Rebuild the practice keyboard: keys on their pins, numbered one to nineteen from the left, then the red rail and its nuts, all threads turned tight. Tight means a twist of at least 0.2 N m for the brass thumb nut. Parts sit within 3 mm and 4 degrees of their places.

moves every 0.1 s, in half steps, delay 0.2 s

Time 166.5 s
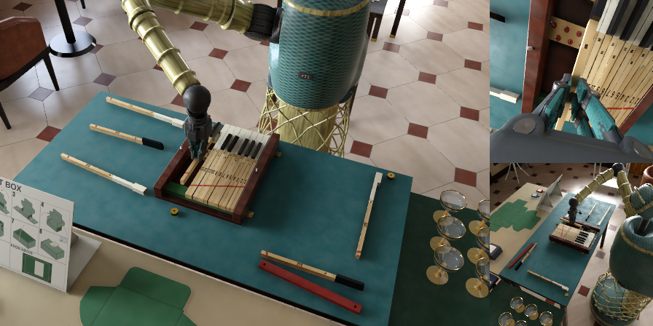C548 R468786520498600494593499464012e408680615

hold
R502498500
R502502500
R500508500
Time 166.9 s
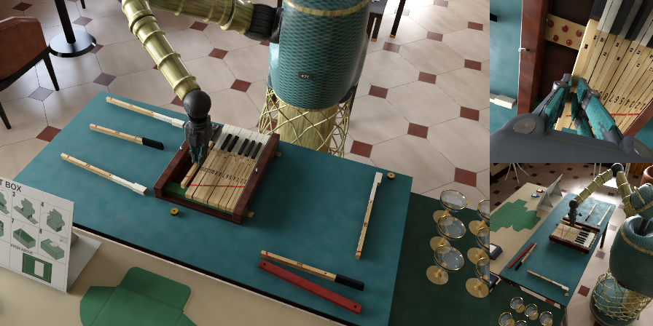C548 R468790520499600495593499463012e408681613

R500514500e496512494
R502518500
R500518498
R500510500
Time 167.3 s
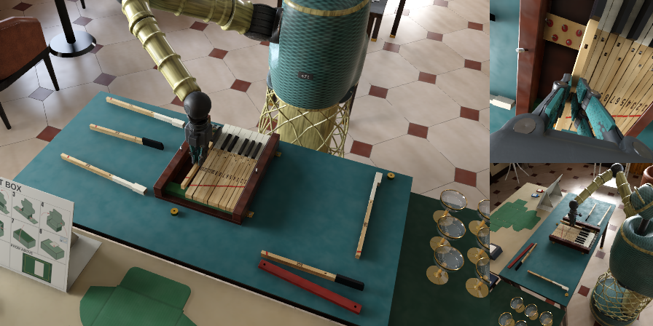C548 R468792520499600495593499463012e407683612

R502502500
R502500500
hold
hold
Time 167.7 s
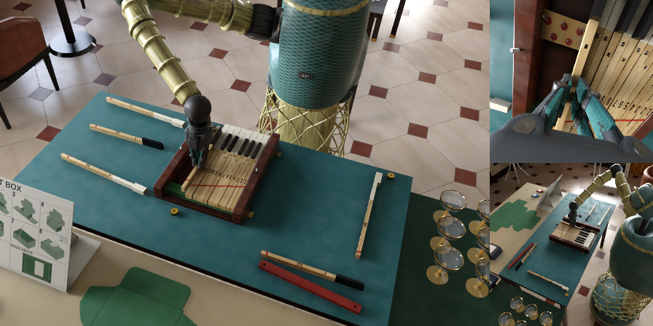C548 R468794520499600495593499463012e407683612

hold
R502508500
R502518500500500500510
R500514500500500500507
R500504500
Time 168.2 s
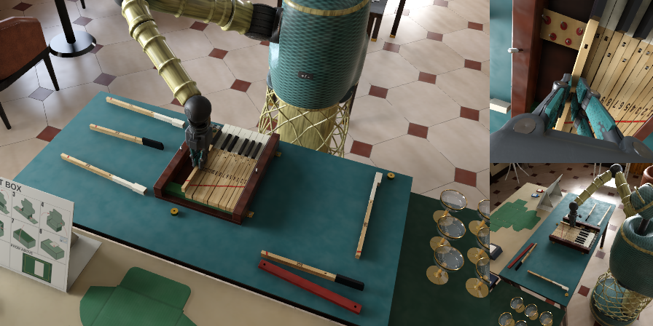C548 R468796520499600495593499463012e408683611

R500500500
R500498500500500500507
R492482499500504500500
R480468501500510500500
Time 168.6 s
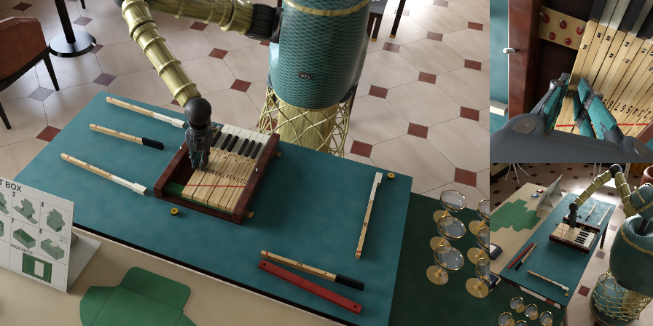C548 R468797520499600495593499463019e408684611

R454470505500524498500e487506541
R425480507500538498500e478520555
R401490507502550498500e476524558
R389494506502556498500
